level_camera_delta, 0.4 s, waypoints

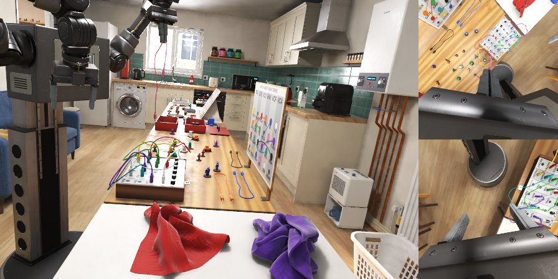R -387 134 836, -17 96 23, 81 0 59, 90. L -194 -104 1203, 15 97 -22, -83 0 -56, 2. Base. Camera 1215, 2 23 97, 100 -10 0

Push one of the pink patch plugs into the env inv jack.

R500500500500500500500 L500500500500500500498 B504500500
